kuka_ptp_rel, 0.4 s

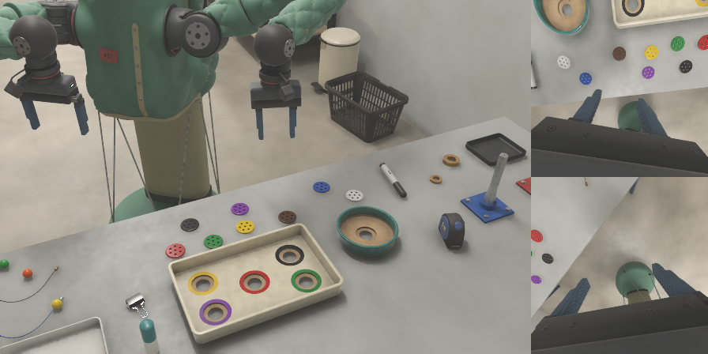R joints 104 23 -83 108 -74 97 -93, 638 73 228, 0 0 -100, 0 -100 0, 110. L joints 16 120 -13 126 111 -73 42, 518 549 191, 9 5 -99, 26 -97 -2, 62. Torso joints 505. Camera 1532 729 852, -78 -16 -61, -20 98 -1

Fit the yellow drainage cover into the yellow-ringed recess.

L: PTP_REL {A1 -15.63, A2 -1.29, A3 10.33, A4 -1.25, A5 -8.43, A6 5.72, A7 17.28}
